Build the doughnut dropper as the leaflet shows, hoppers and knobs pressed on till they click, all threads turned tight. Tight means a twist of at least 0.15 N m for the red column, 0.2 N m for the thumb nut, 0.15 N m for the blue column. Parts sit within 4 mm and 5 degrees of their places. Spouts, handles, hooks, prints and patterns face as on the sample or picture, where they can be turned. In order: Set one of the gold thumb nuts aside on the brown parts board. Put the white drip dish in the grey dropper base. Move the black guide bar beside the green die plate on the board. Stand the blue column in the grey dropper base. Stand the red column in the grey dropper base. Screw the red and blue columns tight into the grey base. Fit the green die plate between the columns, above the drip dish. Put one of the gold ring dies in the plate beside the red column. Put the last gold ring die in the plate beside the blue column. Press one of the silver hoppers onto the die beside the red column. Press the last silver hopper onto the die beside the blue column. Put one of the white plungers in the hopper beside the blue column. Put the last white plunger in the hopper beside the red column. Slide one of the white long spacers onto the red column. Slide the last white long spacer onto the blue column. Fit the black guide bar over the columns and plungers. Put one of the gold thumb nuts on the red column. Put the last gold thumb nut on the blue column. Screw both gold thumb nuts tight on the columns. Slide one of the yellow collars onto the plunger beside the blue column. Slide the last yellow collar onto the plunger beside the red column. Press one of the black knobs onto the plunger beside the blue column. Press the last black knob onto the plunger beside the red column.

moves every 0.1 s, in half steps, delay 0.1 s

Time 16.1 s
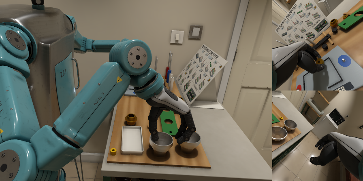C524 R524574355499600499600501509042t515518624i521575625m504575625e455570318 L513611539500600500401500490022t515473624i521436626m504436625e420569561

L484504399500508500500
L484504397498510500500
L484504399498510500500
L486510409500508500500
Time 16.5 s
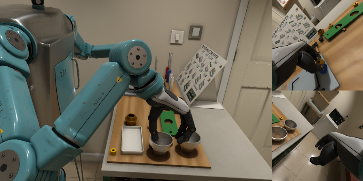C524 R524574355499600499600501509042t515518624i521575625m504575625e455570318 L510612517501600500400501496022t515473624i521436626m504436625e424576557

L490522426500506500500
L493530451498504502500
L495532477
L499524494
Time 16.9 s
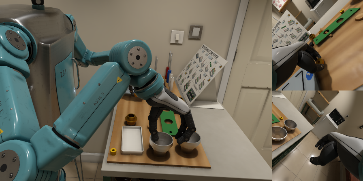C524 R524574355499600499600501509042t515518624i521575625m504575625e455570318 L508618503500600499400500500022t515473624i521436626m504436625e428585549

hold
hold
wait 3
L500502502
hold
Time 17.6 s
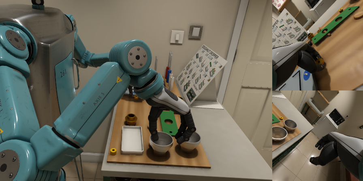C524 R524574355499600499600501509042t515518624i521575625m504575625e455570318 L508619503500600499400500500022t515473624i521436626m504436625e427586548

L502504500
L502508500t503481494
L500510500
L500510500
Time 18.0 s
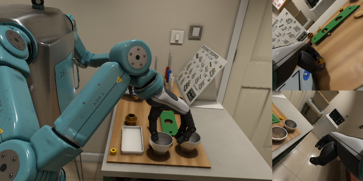C524 R524574355499600499600501509042t515518624i521575625m504575625e455570318 L508620503500600499400500500022t515473624i521436626m504436625e427586548

L500508500502500498500
L500508500
L500508498500500500500
L500506500
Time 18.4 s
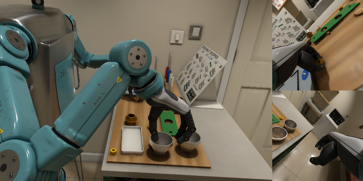C524 R524574355499600499600501509042t515518624i521575625m504575625e455570318 L508622503501600500400501500022t516472624i521436626m504436625e426586548

L500504500
hold
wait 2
Lt502486496i499511496m500504498
L500500500t500495499i500504499m500502499
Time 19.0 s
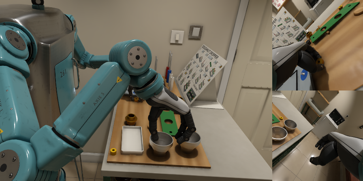C524 R524574355499600499600501509042t515518624i521575625m504575625e455570318 L508623503500600500400500500022t516472624i521436626m504436625e426587548

Lt500501500i500499500m500499500
L500498500t500501500i500498500m500498500
Lt500501500i500498500m500498500
Lt500502500i500498500m500497500
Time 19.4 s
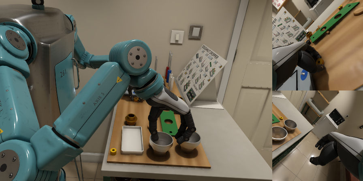C524 R524574355499600499600501509042t515518624i521575625m504575625e455570318 L508623503500600500400500500025t516475624i521434626m504435625e426587548

L500494500t500505500i500493500m500494500
L500488500t500508500i500492500m500492500
L500480500t500505500m500493500
L500478500
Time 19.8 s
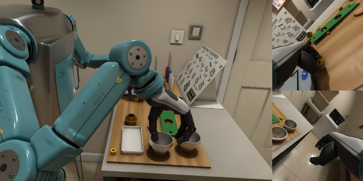C524 R524574355499600499600501509042t515518624i521575625m504575625e455570318 L508622503500600500400500500035t516479624i521428626m504429625e426586548

L500484500t499500500
hold
hold
hold
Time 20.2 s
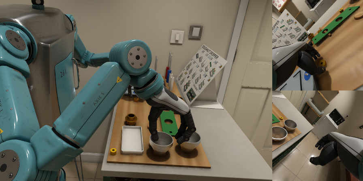C524 R524574355499600499600501509042t515518624i521575625m504575625e455570318 L508618503500600500400500500041t515481624i521425626m504425625e427586548

L500488500t500505500i500495500m500495500
L501474496t500511500i500489500m500489500
L500462472t500516500i500484500m500484500
L498462441t500518500i500482500m500482500
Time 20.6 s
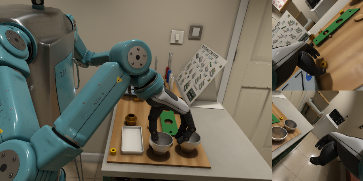C524 R524574355499600499600501509042t515518624i521575625m504575625e455570318 L508615502500600500400500500054t515487624i521418626m504418625e428585549

L496474413t500518500i500483500m500483500
L496490397
L495498390500498500500
L495500390
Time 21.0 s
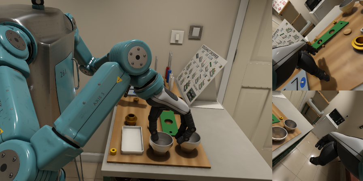C524 R524574355499600499600501509042t515518624i521575625m504575625e455570318 L507610483500600500400500499093t515507624i522398626m504400625e439592537

L495498388
L495498388500500500500
L495500390
L495500390500498500500e537506406
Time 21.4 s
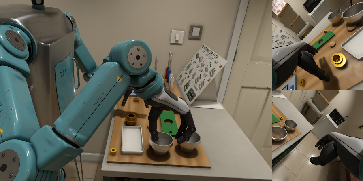C524 R524574355499600499600501509042t515518624i521575625m504575625e455570318 L506610459500600500400500498095t515508624i522398626m504399625e449599516

L495498390
L495498390
L493500390
L494502392500500500500e523480416
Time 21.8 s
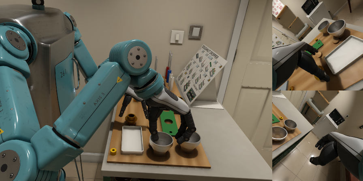C524 R524574355499600499600501509042t515518624i521575625m504575625e455570318 L505610436500600501400500497095t515508624i522398626m504399625e456599496

L497512407e532474444
L498524429e532474470
L497532461e523484495
L500530488e516490512
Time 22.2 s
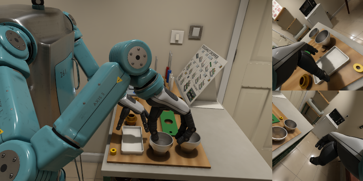C524 R524574354499600499600501509042t515518624i521575625m504575625e455570318 L504613417501600501400501497095t515508624i522398626m504399625e462595482

L500520500e508496513
Le503500506
hold
hold
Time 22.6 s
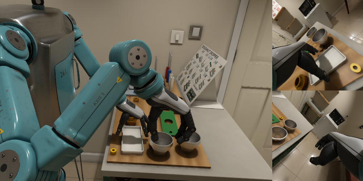C524 R524574355499600499600501509042t515518624i521575625m504575625e455570318 L504617417500600501400500497095t515508624i522398626m504399625e464593484

R500500500
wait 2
L500514500500498500500e505496507
L500526500e511494512
L500530500e506498513
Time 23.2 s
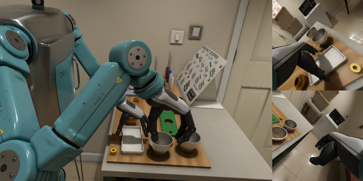C524 R524574355499600499600501509042t515518624i521575625m504575625e455570318 L504619417500600501400500496095t515508624i522398626m504399625e466593485

L500528500
L500516500498500502500
hold
L500500500
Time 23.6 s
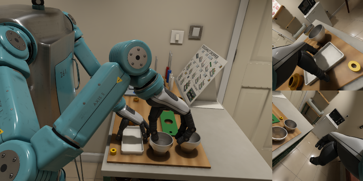C524 R524574355499600499600501509042t515518624i521575625m504575625e455570318 L504623417500600500400500496095t515508624i522398626m504399625e465593486

hold
hold
Lt500495500i500502500m500505500
hold
Li500503500m500505500
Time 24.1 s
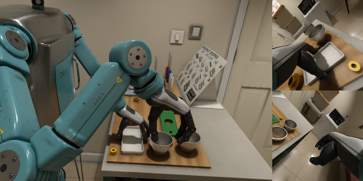C524 R524574355499600499600501509042t515518624i521575625m504575625e455570318 L504623417500600500400500496088t515504625i521401626m504402625e465593486

Lt500496500i500503500m500505500
Lt500495500i500503500m500505500
Li500503499m500505500
Lt500496500i500503499m500505500
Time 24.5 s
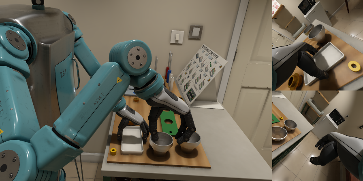C524 R524574355499600499600501509042t515518624i521575625m504575625e455570318 L504623417500600500400500496080t515500625i521404626m504407625e465593486

Lt500501500i500503500m501500500
Li500506500
Li500506500m500499500
Lt500499500i499500500
Lt500491501i500501501m500502500
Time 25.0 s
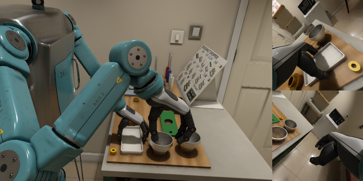C524 R524574355499600499600501509042t515518624i521575625m504575625e455570318 L504623417500600500400500496079t515502624i521409625m504407625e465593486

Lt501484501i500505501m500505500
Lt501482501i500510501m500506500
L500494500i500511500
L500480500m500506500e510490497
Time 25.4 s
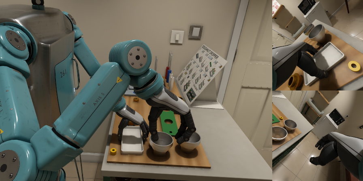C524 R524574355499600499600501509042t515518624i521575625m504575625e455570318 L504623417500600500400500496075t515498625i521408626m504407625e465593486

L501460506t500485500e528476504
L500438518e535472509
L500436542e526482528
L502452573e513494556
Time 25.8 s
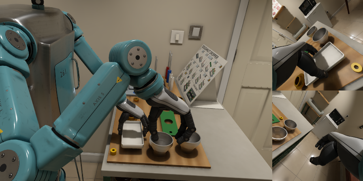C524 R524574354499600499600501509042t515518624i521575625m504575625e455570318 L504615419500600499400500496075t515498625i521409625m504408625e470590487

L503474597e499500581
L502490607502498500500e489502595
L502500607e480500600
L502502607e474496603
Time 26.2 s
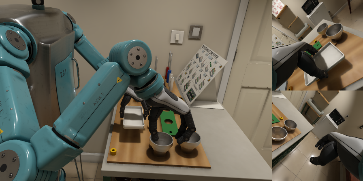C524 R524574355499600499600501509042t515518624i521575625m504575625e455570318 L504608437500600500400500496075t515498625i521409625m504408625e470589503

L502502607e467490607
L501502609e459482605
L504500607e453472607
L502500607e448464604
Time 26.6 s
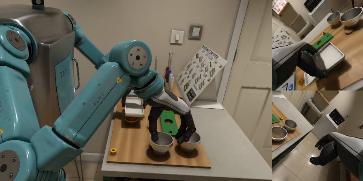C524 R524574355499600499600501509042t515518624i521575625m504575625e455570318 L505609461500600500400500496075t515498625i521409625m504408625e463587526

L502502607e442454601
L502502607500498500500e434448596
L501500609e428442587
R500500500 L501500609e426428581
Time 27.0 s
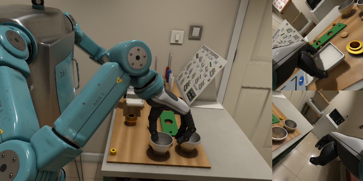C524 R524574355499600499600501509042t515518624i521575625m504575625e455570318 L505609487500600500400500495075t515498625i521409625m504408625e446574553

L502500607e431410573
L504500607
L503500609
L501500609
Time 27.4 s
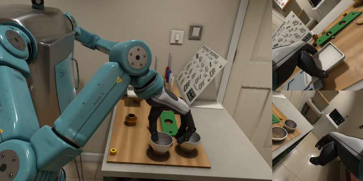C524 R524574355499600499600501509042t515518624i521575625m504575625e455570318 L505609507500600500400500495075t515498625i521409625m504408625e435559564

L501500609
L502500607
L504500607500498500500
L502500607
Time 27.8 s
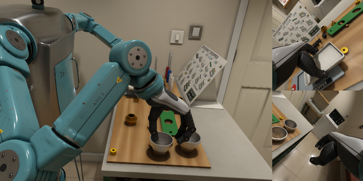C524 R524574355499600499600501509042t515518624i521575625m504575625e455570318 L506609534500600500400500495075t515498625i521409625m504408625e425530570

L503506599
L501520583
L500528557
L500530526
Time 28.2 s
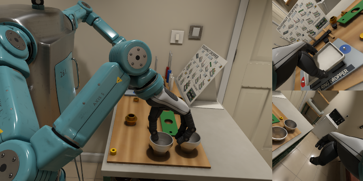C524 R524574355499600499600501509042t515518624i521575625m504575625e455570318 L506611552500600500400500494075t515498625i521409625m504408625e424523569

L501524506t502484501
hold
hold
hold
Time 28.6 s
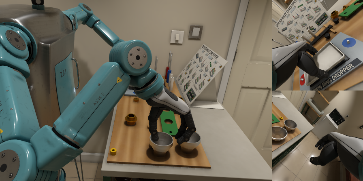C524 R524574355499600499600501509042t515518624i521575625m504575625e455570318 L506616555500600500400500494075t516498625i521409625m504408625e425526570

hold
hold
L502502500502500500500
L504506501502502500500t500485500
L504508501502504502500
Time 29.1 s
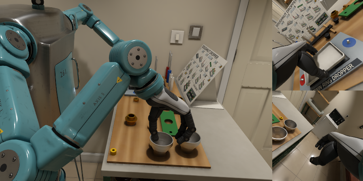C524 R524574355499600499600501509042t515518624i521575625m504575625e455570318 L506617555500600501400500495075t516498625i521409625m504408625e425527570

L504510501502502502500
L502510500
L500508498
L500508498
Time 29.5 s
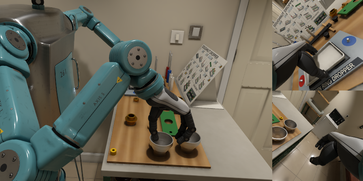C524 R524574355499600499600501509042t515518624i521575625m504575625e455570318 L507618555499600501400499496075t516498625i521409625m504408625e425529570

L500508500
hold
L500502500
hold
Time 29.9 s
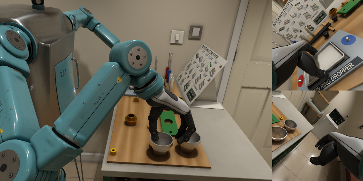C524 R524574355499600499600501509042t515518624i521575625m504575625e455570318 L507620555499600501400499496075t516498625i521409625m504408625e425531570

hold
Lt499487501i500509501m500504500
Lt500495500i500504500m500502500
L500498500t500501500i500499500m500499500
hold
Lt500501500i500498500m500498500
L500498500t500502500i500498500m500497500
L500494500t500504500i500496500m500496500
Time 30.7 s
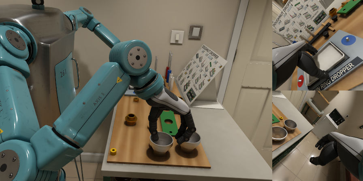C524 R524574355499600499600501509042t515518624i521575625m504575625e455570318 L507620555499600501400499496079t516501625i522407625m504406625e425531570

L500488500i500496500m500496500
L500482500t500501500i500496500m500497500
L500478500t499500500
L500484500
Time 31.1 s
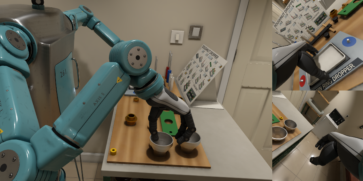C524 R524574355499600499600501509042t515518624i521575625m504575625e455570318 L507616555499600502400499496087t515504625i522401625m504402625e425527570

Lt500501500
hold
L500500500
L500498500t500498500i499503500m500502500
L500490500t500492500i499509500m500508500
L502478500t500489500i500512500m500512500
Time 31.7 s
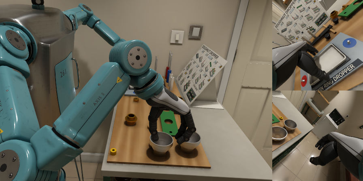C524 R524574355499600499600501509042t515518624i521575625m504575625e455570318 L507615555499600501400499496088t515505625i521402625m504402625e425527570

L518466500t500489500i500511500m500512500
L540462499498502500500t500490500i500511500m500511500
L568478501498504500500t500497500i500505500m500505500
L588498506496504497500t500497500i500504500m500504500e525644493
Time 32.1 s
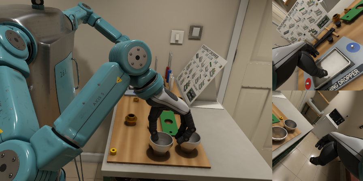C524 R524574354499600499600501509042t515518624i521575625m504575625e455570318 L511609555499600501400499496062t515492625i521415625m504415626e425526570

L596508505496504497500t500498500e548658474
L599508501496506499500t500497500e574624460
L599508499496506499500t500501500
L595510501498504498500t500496500i500504500m500502500
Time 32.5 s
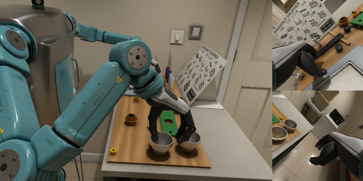C524 R524574355499600499600501509042t515518624i521575625m504575625e455570318 L533609556499600497400499500055t515489625i521419625m504419626e440559562

L574522502500504498500t500499500i500501500m500501500
L550534501t500496500i500503500m500502500
L526534502t500499500i500498500m500499500
L508528503500500498500
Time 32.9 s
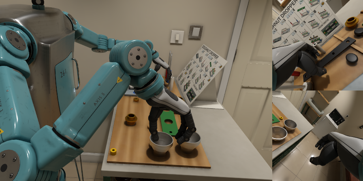C524 R524574355499600499600501509042t515518624i521575625m504575625e455570318 L547614556499600495400499503052t516487625i521421626m504420626e452565555

L501516504i500498500
L500506502
hold
hold
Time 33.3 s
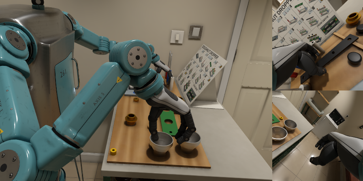C524 R524574355499600499600501509042t515518624i521575625m504575625e455570318 L548617556500600495400500503052t516486625i521420626m504419626e453567554

hold
L500512502
L500524502
L498530500
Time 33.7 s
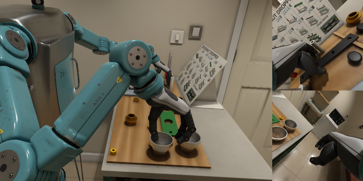C524 R524574355499600499600501509042t515518624i521575625m504575625e455570318 L548619556500600496400500503052t516486625i521420626m504419626e453567554

L498528500
L500516500
hold
hold
